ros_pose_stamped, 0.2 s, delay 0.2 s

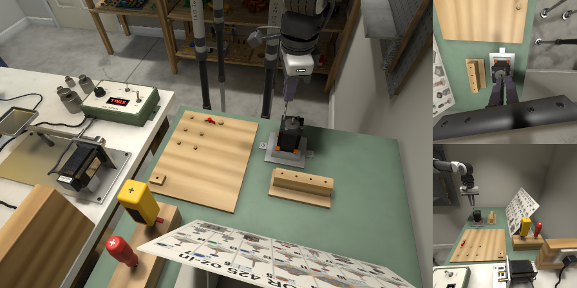R 608 255 199, -1 0 -100, -96 -27 0, 7. Base. Camera 1103 255 612, -58 -23 -78, -29 96 -7
pose: {position: {x: 0.6084, y: 0.2551, z: 0.1994}, orientation: {x: -0.796, y: 0.606, z: 0.004, w: 0.000}}
gripper: {position: 0.0072}
base: {forward: 0.0000, left: 0.0000, turn_left: 0.000}

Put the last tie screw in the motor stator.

pose: {position: {x: 0.6082, y: 0.2548, z: 0.1902}, orientation: {x: -0.796, y: 0.606, z: 0.003, w: 0.001}}
gripper: {position: 0.0003}
base: {forward: -0.0001, left: 0.0001, turn_left: 0.000}
